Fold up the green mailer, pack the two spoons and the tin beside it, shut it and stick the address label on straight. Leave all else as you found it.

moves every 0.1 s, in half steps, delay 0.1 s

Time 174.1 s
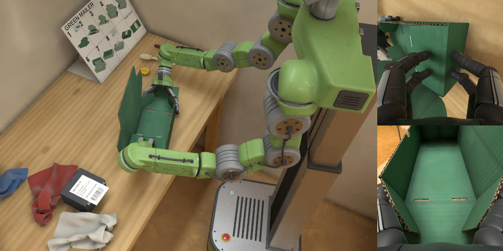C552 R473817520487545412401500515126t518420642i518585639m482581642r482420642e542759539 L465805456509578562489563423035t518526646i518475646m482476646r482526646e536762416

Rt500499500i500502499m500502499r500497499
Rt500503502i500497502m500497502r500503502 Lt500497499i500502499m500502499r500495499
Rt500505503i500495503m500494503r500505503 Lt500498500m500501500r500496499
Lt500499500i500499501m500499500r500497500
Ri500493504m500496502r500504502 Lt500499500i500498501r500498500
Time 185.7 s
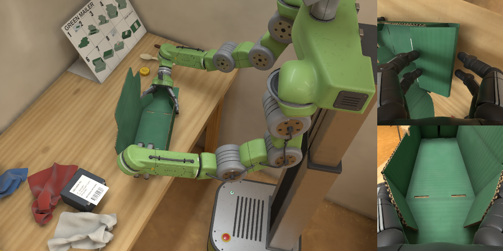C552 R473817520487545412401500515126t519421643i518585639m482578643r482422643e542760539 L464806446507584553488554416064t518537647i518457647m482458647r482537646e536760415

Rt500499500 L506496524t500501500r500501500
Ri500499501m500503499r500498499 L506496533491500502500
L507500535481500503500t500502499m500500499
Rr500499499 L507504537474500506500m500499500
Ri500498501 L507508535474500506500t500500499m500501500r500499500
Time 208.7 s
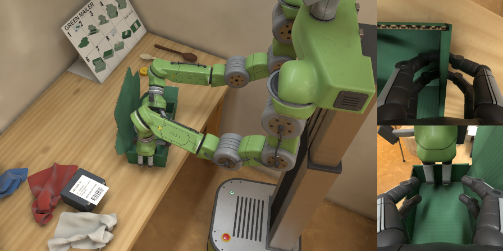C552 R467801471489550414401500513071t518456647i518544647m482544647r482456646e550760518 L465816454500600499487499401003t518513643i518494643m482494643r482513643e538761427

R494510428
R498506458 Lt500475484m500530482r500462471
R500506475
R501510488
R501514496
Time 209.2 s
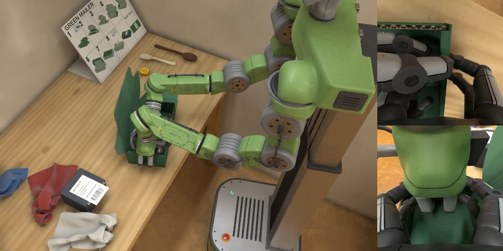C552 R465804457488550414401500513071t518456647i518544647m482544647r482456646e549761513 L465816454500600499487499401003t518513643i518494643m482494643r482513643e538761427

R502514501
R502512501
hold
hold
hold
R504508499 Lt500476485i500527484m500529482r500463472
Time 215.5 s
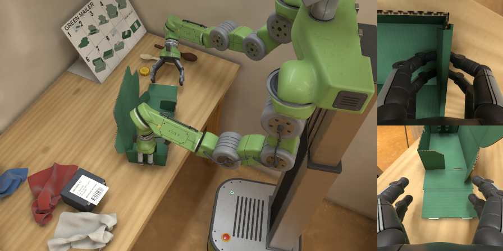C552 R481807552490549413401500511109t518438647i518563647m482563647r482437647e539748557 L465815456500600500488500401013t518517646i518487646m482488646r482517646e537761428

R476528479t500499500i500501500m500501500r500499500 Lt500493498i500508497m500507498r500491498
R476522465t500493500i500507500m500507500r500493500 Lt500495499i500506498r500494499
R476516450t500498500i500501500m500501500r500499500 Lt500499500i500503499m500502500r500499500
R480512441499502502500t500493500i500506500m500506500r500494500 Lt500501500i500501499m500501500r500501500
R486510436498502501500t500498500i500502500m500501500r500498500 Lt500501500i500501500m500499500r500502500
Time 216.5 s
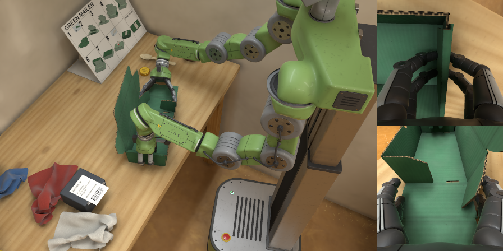C552 R471817530490547413401500511126t518424645i518575645m482575645r482423644e537756545 L465815456500600499488500401012t518517647i518488646m482488646r482517647e537761428

R502502445t500499500i500502500m500501500r500499500e519524468
R500500459t501495496i500507496m500507496r500497497e515518475 L501500502t500497499r500498499
R499498473t502505501i500501499m500501499r500504501e512512485 Lr500497499
Rt503503500i500505496m500506496r500500498e511510490 L503502505502498501500t500490497i500503500m500502500r500493498
Rt503508504i500501499m500501499r500504502 Lt500486496i500508498m500506498r500487496
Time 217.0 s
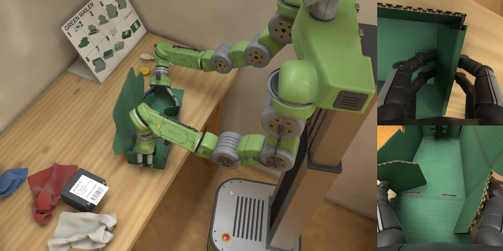C552 R471817519492547412400500509126t516410637i518582642m482582642r482412639e540761539 L465815455500600499487499401020t518524648i518488646m482486647r482522648e537761428

R499496496t504510505r500505502 Lt500482494i500512496m500510497r500482494
R500496500t503512507i500491505m500490505r500510505 Li500509496m500508497r500484494
R498496499t502523510i500472509m500472509r500528510 L505500505502500501500t501487496i500504498m500504499r500489497
R499496498t502536513i500451509m500451509r500548512 Lt501490497i500500499m500500499r500494498
Rt502546513i500441503m500441503r500560509 Lt501492498i500498501m500498501r500496499
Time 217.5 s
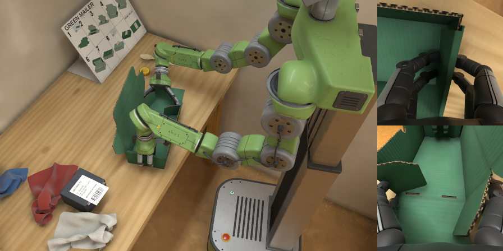C552 R472817520492547412400500509126t516410637i518579643m482579643r482414639e540761539 L465815455500600499488499401010t518520647i518494644m482490646r482518646e537761428

Rt503537511i500459502m500464501r500542506 Lt500493498i500497501r500497499
Rt504534511i500475503m500474503r500524505 Lt500493498i500497501r500497499
Rt505526510i500490503m500488503r500503503 Lt500493498m500499500r500497499
Rt506520508i500499502m500497502r500492500 Lt500493498i500498500r500498499
Rt505516506i500501500m500502500r500495500 Lt500493498
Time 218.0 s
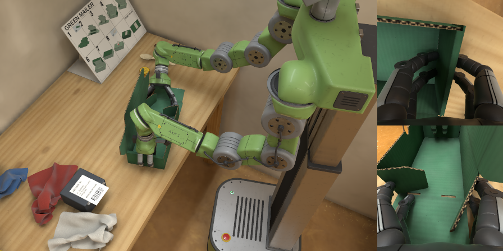C552 R472816520492548412400501509125t513417642i518558651m482557651r482442650e540761539 L465815455500600499488499401016t518522648i518490645m482488647r482520647e537761428

Rt504513506i500504499m500506499r500491498 Lt500492498i500501500r500495499
Rt504513505i500503499m500506498r500490497 Lt501491498
Rt504511505i500504499m500507498r500488497 Lt501487496i500506498m500505498r500488497
Rt504511505i500504499m500507498r500487496 Lt500485496i500508497m500507498r500486496
Rt504510505i500505499m500506498r500486496 Lt500487496i500506498m500505499r500489497
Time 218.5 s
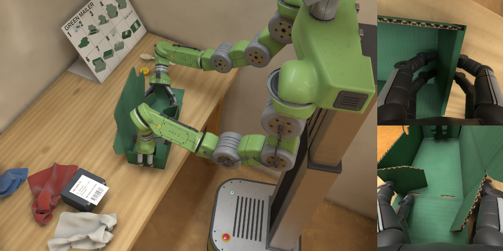C552 R471816520492547412400500509126t514416641i518565650m482564650r482439650e540761539 L465815455500600499488499401016t518523648i518490645m482487646r482521647e537761428

Ri500504499m500505499 Lt500489497i500501500m500501500r500493498
Rt503511505i500503499m500504499r500494498 Lt500491497i500498500m500498500r500495498
Rt502511505 Lt500492497r500496498
R499500504t502510505i500503498m500503498r500496498 Lt500493498i500497501r500497499
R502500517t502512506r500498500 Lt501491497i500499500
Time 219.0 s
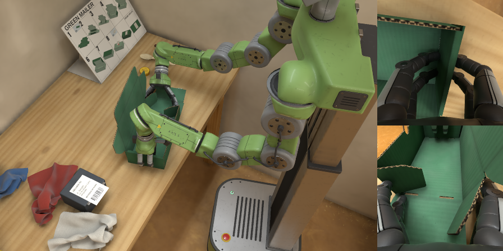C552 R472816520492547412400500509126t516413640i518571648m482571648r482427646e540761539 L465815455500600499488499401012t518521648i518493644m482489646r482518647e537761428

R502500525t502506502i500509495m500509495r500494497 L503500503t501483494i500509497m500510497r500485495
R503502530t502507503i500504498m500503498r500499500 L502500499t501475489i500523488m500523489r500472487
R504502526t502502501i500507497m500507497r500495497 L501500496t500468482i500535476m500536477r500461476
R504502518t502504502i500502500m500501500r500498499 L502500492t500470481i500538471m500538473r500463474
R504504509t501495497i500507496m500507496r500492495 Lr500464475
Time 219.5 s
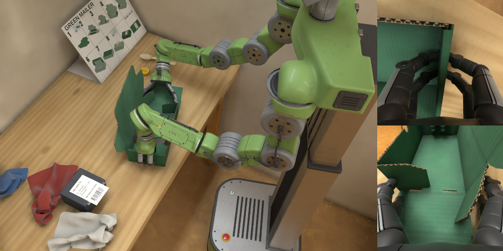C552 R472817525490547412401500511126t518420643i518577645m482577645r482422645e539759543 L465815455500600500488500401004t519513645i518493644m482491645r482511645e537761427

Rt500501500i500500499m500500499r500496498 L500498492t500472482m500538473r500465476
R504504499t499495497i500504497m500505497r500491495 Li500538471
R503504495t499500500i500500499m500501500r500495497
R504504493t500494496i500506496m500506496r500490493 L501502496
Rt500490493i500511493m500510493r500485488 L501508496
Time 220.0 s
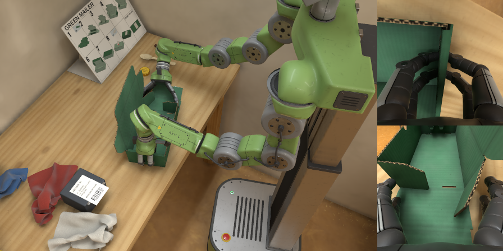C552 R472817527489547412401501512126t518418642i518582642m482583642r482417641e539759543 L465816454500600500488500401002t519512644i518493644m482492645r482510644e537761427

Rt500484488i500517490m500516490r500477483
Rt500485488i500517489m500519487r500476480
R501500498m500512492r500485489
Ri500505496m500505496r500498498
Rr500507506
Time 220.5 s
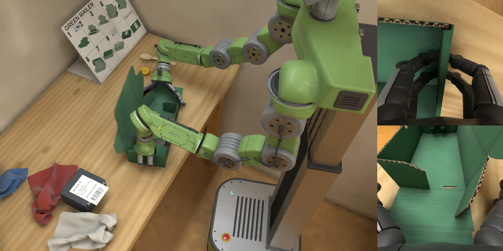C552 R472818526490547412401500512126t518400628i518601630m482602629r482390622e539759543 L465816454500600500488500401002t519512644i518494644m482492645r482510644e537761427

Rr500504503
R502496501t500501501i500498501m500498501r500502501
R506492533500506500500t500502501i500497502m500497502r500501499
R510486571500512500500t500509506i500487510m500486510r500511506
R514482580502510501500t500503502i500496502m500496502r500500498
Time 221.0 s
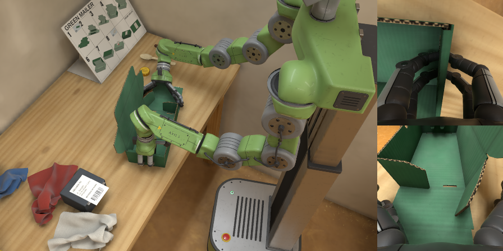C552 R472818529488547413401500513126t518400628i518600630m482601630r482403634e539759544 L465816454500600500488500401002t519512644i518494644m482492645r482510644e537761427

R515480562504504499500t500505504i500496502m500495502r500501498
R518474542t500503503i500499499m500498500r500502500
R523464531504500499500t500505504i500496502m500496502r500503500
R530456518506500500500t500509507i500496503m500495504r500508505
R535452509506500500500t500505504i500494504m500493505r500503502e533510484
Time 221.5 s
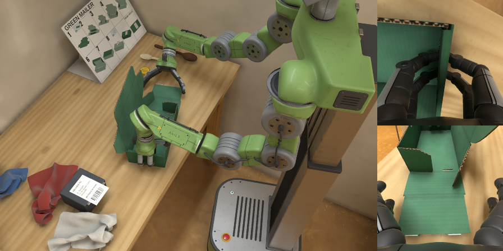C552 R476812544484549414402500518126t518408634i518593634m482592635r482409636e542756550 L465816454500600500488500401002t519512644i518494644m482492645r482510644e537761427

R536450497t500508506i500494504m500493505r500504503
R536450491502498499500t500504503i500493505m500494504r500506504 Lr500466477
R534456482503498497500t500508506i500489507m500494504r500511507
R529460475505498497500t500504503i500489507m500495504r500511507
R522466464t500508505i500489506m500490506r500510506
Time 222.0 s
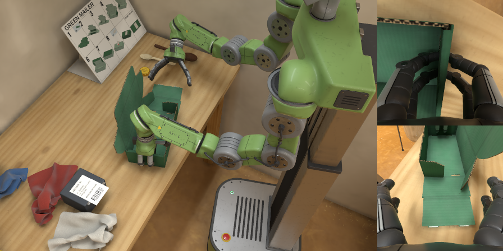C552 R484801545484553417402499519126t518417641i518585640m482584640r482415640e552756544 L465816454500600500488500401002t519512644i518494644m482492645r482510644e537761427

R515472457502498499500t500504502i500495503m500494503r500505503
R505480450t500508502i500495501m500493503r500505501
R496486443t500508501i500495500m500493501r500505500
R488492437t500508501i500495500m500490501r500505500
R481496429t500506500i500494500r500506500
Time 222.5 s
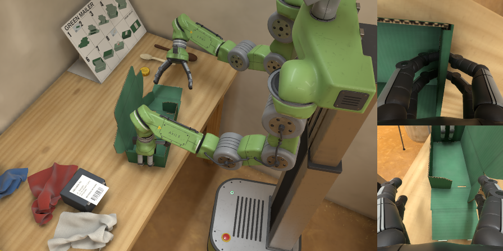C552 R488794534485556419402500518126t518429646i518571647m482573646r482428647e557756536 L465816454500600500488500401002t519512644i518494644m482492645r482510644e537761427

R477496422t500508500i500495500m500495500r500505500
R477498415t500503500i500494500m500495500r500506500
R474498410t500506500i500495500m500495500r500505500
R472500408t500507500i500494500m500494500r500506500
R470500408t500508500i500495500m500495500r500505500
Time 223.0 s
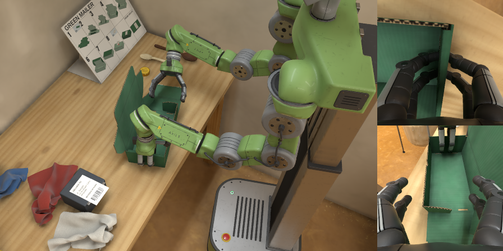C552 R482793516486556418402500518110t518437647i518563647m482563647r482436647e558761528 L465816454500600500488500401002t519512644i518494644m482492645r482510644e537761427

R471502406t500507500i500494500m500494500r500506500
R469506403t500506500i500490500m500495500r500510500
R467510405t500505500i500494500m500494500r500506500
R468516407t500505500i500491500m500490500r500509500
R470520409t500505500i500495500m500495500r500505500 Lr500466479
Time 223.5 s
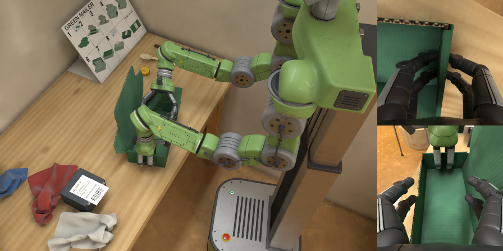C552 R474794491486556418402501517089t518448647i518553647m482555647r482446647e557763521 L465816454500600500488500401002t519512644i518494644m482492645r482510644e537761427

R474526410t500505500i500495500m500495500r500505500
R478530411t500499500i500492500m500492500r500508500
R485526424t500510500i500476498m500475498r500524498
R490516442t500499500i500499500m500498500r500501500
R494510459t500501500
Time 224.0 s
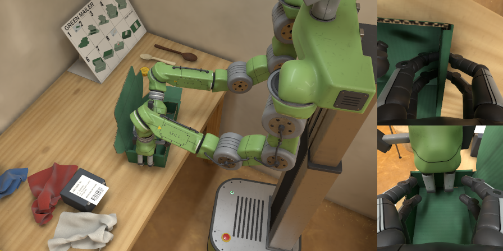C552 R466801467486556418401501517070t518454647i518540646m482540646r482460646e552764515 L465816454500600500488500401002t519512644i518494644m482492645r482510644e537761427

R495506472r500488501
R498504485t500499500
R502502494r500498500
Rm500501500
R502500501
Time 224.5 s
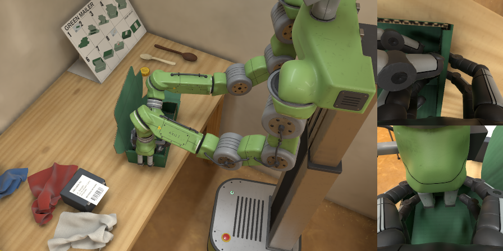C552 R465803460485556418402500518073t518455647i518544647m482544647r482455647e551765513 L465816454500600500488500401002t519512644i518494644m482492645r482510644e537761427

hold
hold
R499502496 Lt499473483i501534476m501535476r500469481
R498506491 Lt499478487i501528482m501529482r500476487
R500510492 L502508499t500481490i501524486m501525486r501480491
R501512496 L502510499t500483491i501521488m501522488r501484492
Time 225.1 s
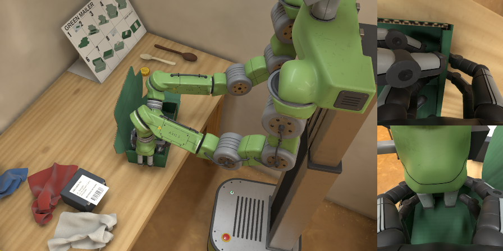C552 R465804459485556418402500518074t518455647i518545647m482544647r482455647e551765512 L465816454500600500488500401002t518512644i518493644m482492645r482510644e537761427

R500512500 Lt500485492i501519490m501519490r501486494
R500512500 Lt500486493i501517491m501517491r501487495
R502516501 Li501516492m501516492r501488495
R502518501 Lt500487494i501515493m501515493r501489496
Ri500502501 Li501515493m501514493r501490496
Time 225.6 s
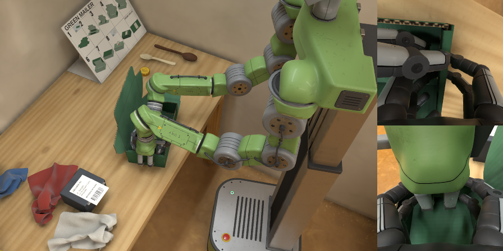C552 R465805459485555418402499518073t519455647i518544646m482544647r482455647e551765512 L465816454499600500488500401003t518513645i518493644m482492645r482511645e537761427

R504516501503500497500t499501500 Lm501514494r501491497
Ri500503501 Lt500488495i501514494m501514494
Ri500504501
Li501515493m501514494
Rt498502500 Li501516492m501513494
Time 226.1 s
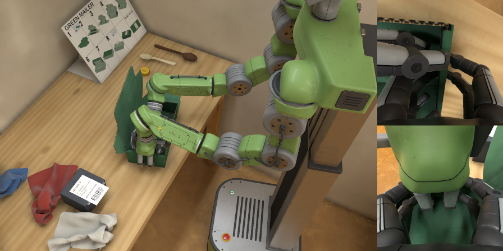C552 R465805459484554418402498518073t519454647i518543647m482544647r482455647e551765512 L465816454499600500488500401004t518513645i518493644m482491645r482512645e537761427

Ri500504500 Li501516492m501513494r501492497
Ri500505500 Li501515492m501513494
Lt500491496i501511495m501510496r500494498
L502506499t500497499i500504499m500504499r500498500
L502504499t500501500i500499500m500499500r500501500
L502500501t500501500i500499500m500499500r500501500
Ri500506501 L501498502t500499500i500501500m500500499r500499500
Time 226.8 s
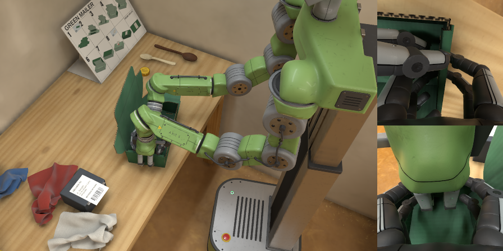C552 R465806459485554418402499518073t519454647i518544646m482544647r482455647e551765512 L465816454499600500488500401006t518514645i518492644m482490645r482513645e537761427

L501496502t500500499i500500499r500500499
R504516501t498503500 L501496502t500503500i500497500m500497500r500503500
L501498502t500507500i500488501m500489501r500507500
Ri500506500 L501498502t500509501i500487502m500488501r500509501
Ri500506500 Lt500505501i500490502m500492501r500506501
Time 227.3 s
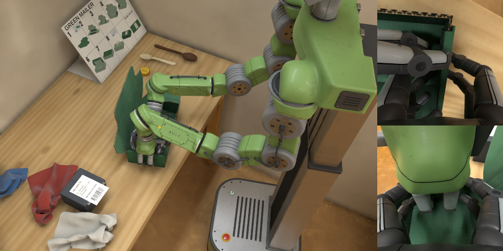C552 R464806459485554417402499517074t519454647i518544647m482544647r482455647e551765512 L465815455500600500488500401014t518518645i518488644m482487645r482516645e537761428

Lt500500501
Rt498503500i500506500
hold
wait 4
Ri500507499 L498502499
hold
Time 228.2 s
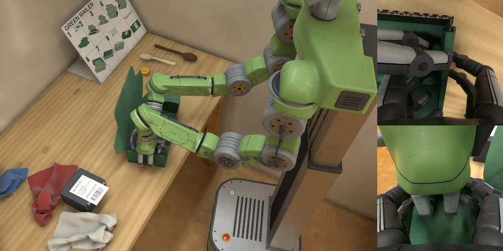C552 R465806459485554417402499518074t518455646i518545647m482544647r482455647e551765512 L465815455500600500488500401027t518521646i518479646m482479646r482522646e537761428

hold
Rt498503500
hold
L500496500t500502500i500499500m500498500r500501500
Ri500506500 L499474498
L497450495t500502500i500498500m500498500r500502500
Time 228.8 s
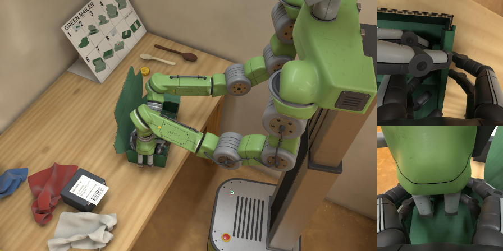C552 R465806459485554417401500517074t518455646i518545646m482544647r482455647e550765512 L465815455500600500488500401027t518522646i518478646m482478646r482522646e537760428

L496434493
Ri500506501 L494432490
L493440486500506500500i500499500
L492456481501512498500
L493480480
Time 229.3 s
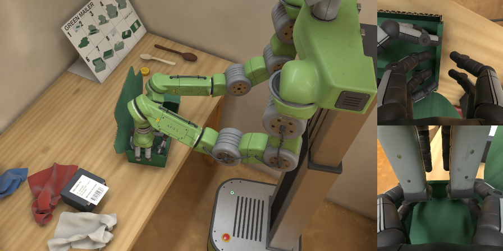C552 R465806459485554417402500517074t518455646i518545647m482544647r482455647e550765512 L464800452499600500487500401031t518524646i518476646m482477646r482524646e535754427

L494502482
L499516489498500499500
Rt498504501 L499518498
L499516502
L500514500
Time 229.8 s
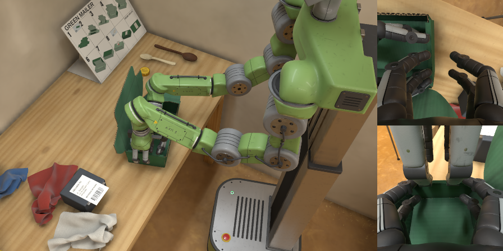C552 R465806459485554417402499517074t518455646i518545647m482544647r482455647e550765512 L463800449500600500483500402032t518524646i518476646m482477646r482524646e534754426

L500508500
Lm500498501
hold
hold
R504502501t498503500i500504500 Lm500497502
R505490505504500499500i500504499
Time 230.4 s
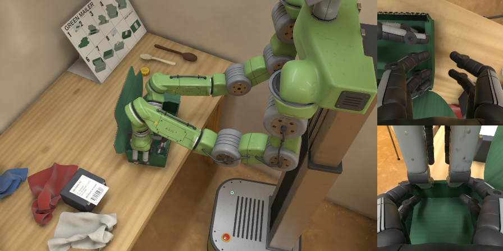C552 R465805459485554417401500517074t518456647i518546647m482544647r482455647e550765512 L463801449500600500483500401032t518524646i518476646m482478646r482524646e534755426

R507480522t499501499 L501510498m500496502
R509472544t500498499i500500499m500502500r500498500 L502516499
R518464573498500501500t501496500i500498500 L504520499i500501501m500495502
R524458597496500501500t501496500m500502500 L504524499m500494502
R529464611496498501500t501493500i500502500m500505500r500495500 L504528499m500493503
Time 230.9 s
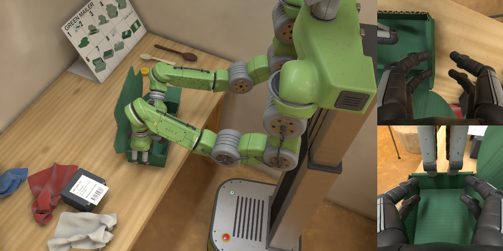C552 R468799470485555418402499518077t517455647i518549646m482546647r482453647e553764515 L462801449499600501483501402031t518524646i518476646m482479645r482524646e535755426

R532472616496498501500t501496500i500501500m500503500r500498500 L505530497m500492503
R531484618494498498500t501492500i500506500m500508500r500493500 Lm500491504
R531490620t500498500i500502500m500502500r500498500 Lm500489504
R531496620496498499500t500494500i500507500m500507500r500493500 Lm500488504
R529500617496500501500t500499500i500501500m500501500r500499500 Li500498503m500487505
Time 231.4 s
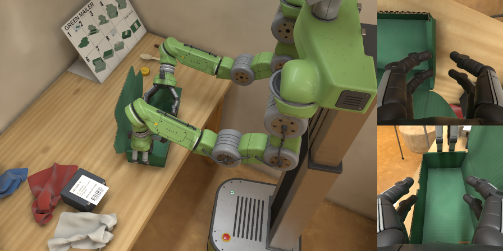C552 R476793497485552416402500517088t518447647i518552646m482552647r482448647e557762524 L462802450499600502483501402030t518524646i518477645m482480645r482524646e534755426

R529502611t500494500i500506500m500507500r500494500
R527502604t500499500i500501500m500501500r500499500 Lm500486505
R525504595501498498500t500494500i500507500m500506500r500494500 Li500497503m500485505
R523508585t500499500i500502500m500501500r500499500 Lm500484505
R520512575t500494500i500507500m500507500r500493500 Lm500483505
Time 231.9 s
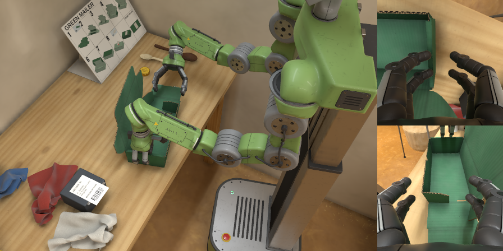C552 R485794528484549414402499518100t518442647i518558647m482558647r482442647e556757534 L462801449499600502483502402031t518524646i518477646m482480646r482524646e534755426

R513516568t500499500i500501500m500502500r500498500e483468541 Le506514502
R506522557t500493500i500506500m500507500r500493500 Lm500482504
R498528549t500498500i500501500m500501500r500498500
R490534537t500493500i500507500m500506500r500493500 Lm500481504
R484534529t500499500i500502500m500501500r500499500
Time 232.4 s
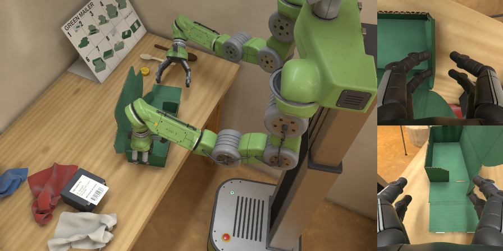C552 R487799544485549414401500517111t518436647i518563647m482564647r482436647e551752545 L462801449499600502483502402031t518524646i518476646m482479646r482524646e534755426

R480536520t500494500i500507500m500507500r500494500 Lm500480504
R478536513t500499500i500502500m500502500r500499500 Li500497502m500479504
R476534504t500493500i500507500m500507500r500493500
R478532498t500498500i500501500m500502500r500498500 Lm500478504
R479532493500502500500t500493498i500506498m500506498r500493498 Lm500478504
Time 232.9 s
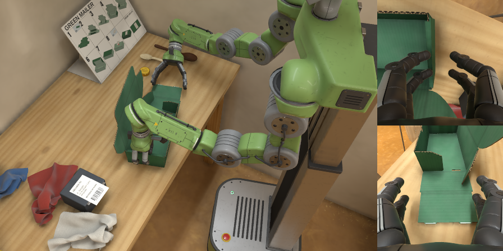C552 R483807548486549414401500517124t518430647i518570647m482570647r482430647e545753551 L462801449499600502483501402032t518524646i518476647m482479646r482524646e534756426

R480530489t500498499i500502499m500502499r500498499 Lm500477504
R483524485500500500500t500493496i500508496m500508496r500492496
R487520480500500500500t500500501i500501500m500501500r500499500e496514493 Lm500476504
R488518474498500501500t500495497i500505497m500505497r500495497
R492518469t500499500i500501500m500501500r500499500
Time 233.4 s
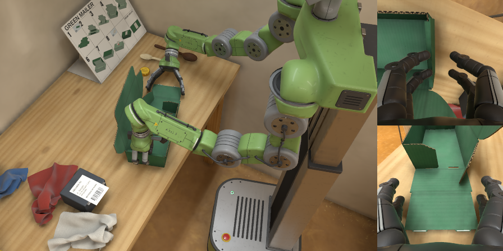C552 R479815544486548414401500517126t518423645i518577644m482577645r482423645e541754552 L462801449499600502483501402032t518524646i518475647m482478646r482524646e534756426

R492512467t500493496i500507496m500507496r500494496 Lm500475504
R495510466498502499500t500489493i500511493m500511493r500489493
R493504478t500485488i500516489m500516489r500484489 Li500499502m500474504
Rt500483486i500519487m500519487r500480487
Ri500515490m500515490r500485490 Lm500474504
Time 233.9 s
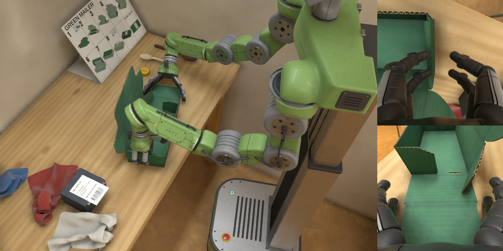C552 R478817537485547413402500517126t518409635i518590636m482590636r482410637e542758548 L462801449499600502483502402033t518524646i518475647m482478646r482524646e534756426

Rt500493494 Lm500474504
Ri500505497
Li500500502m500473504
R496502499
R494504498
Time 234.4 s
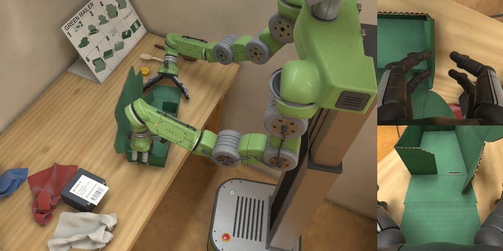C552 R478817537485546413402500517126t518400627i518603628m482602629r482398629e542758547 L462801449499600502483502401033t518524646i518475647m482477646r482524646e534756426

hold
Li500501501m500473503
hold
Lm500472503
R497502487 Li500502501
R493504463
R488506441
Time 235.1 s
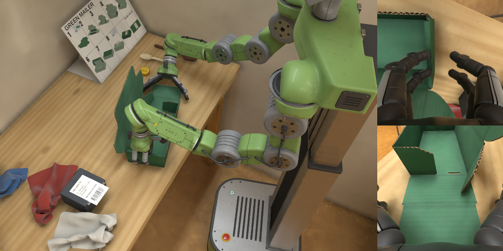C552 R477817537485547413402500517126t518400627i518603629m482602629r482398629e542758547 L462801449499600502483502401033t518524646i518475647m482477646r482524646e534756426

R488506435
R490506437 Li500503501m500471503
R489504446500500500500
R491502454t500501501i500499501m500499501r500501501
R492500467t500504503i500495504m500495504r500505504 Li500504500
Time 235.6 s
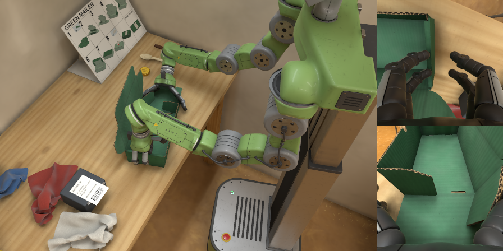C552 R475818522485547413401500517126t518400627i518603629m482602629r482398629e545763538 L462801449499600502483502401033t518524646i518474647m482477646r482524646e534756426

R495498480t500505504i500493505m500493505r500507505 L506530502
Rt500505503i500493505m500493505r500506505 L506524502
R498498499t500504503i500494504m500494504r500505504 L506520500i500504500
R499498504t500503503i500494504m500495503r500505503 L506514500i500505500
R501498504t500502502 L506512502
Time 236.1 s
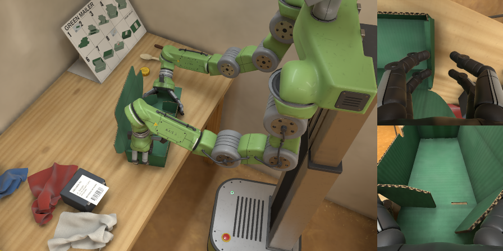C552 R474818517485547413402500517126t518405631i518597633m482595634r482404634e546764535 L462801449499600501483501401033t518524646i518475647m482477646r482524646e534756426

R503496505t500502502i500496503m500497502r500504502
R505496505t500503502i500495502m500496502r500503501 Lm500499500
R503496505t500507505i500492504m500492504r500507503 Lm500520498
R501496502t500509506i500489505m500489505r500511505 Li500500501m500524497
Rt500509505i500490504m500490504r500510504
